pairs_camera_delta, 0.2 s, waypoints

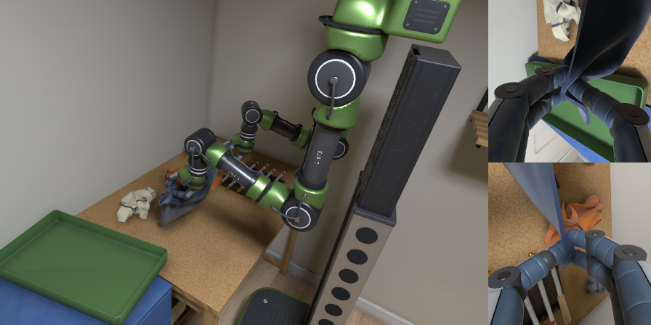R -81 -20 1313, -66 46 60, -56 -83 2, 0, tips 0 -8 144, 12 5 146, -12 5 146. L -237 92 1092, -67 40 62, 56 83 7, 0, tips 0 7 145, 12 -5 147, -12 -7 147. Base. Camera 939, 13 -84 -52

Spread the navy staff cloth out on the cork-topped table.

R: position x=-6 y=-43 z=-9 rotation rx=+3.5 ry=-3.8 rz=+5.1 thumb thumb_x=+0 thumb_y=+19 thumb_z=-10 index index_x=+0 index_y=-15 index_z=-7 middle middle_x=+0 middle_y=-16 middle_z=-8 | L: position x=-4 y=-37 z=-17 rotation rx=+3.0 ry=-2.0 rz=+5.0 thumb thumb_x=+0 thumb_y=-22 thumb_z=-12 index index_x=+0 index_y=+19 index_z=-10 middle middle_x=+0 middle_y=+17 middle_z=-8 | base forward=+0 left=+0 turn_left=+0.0
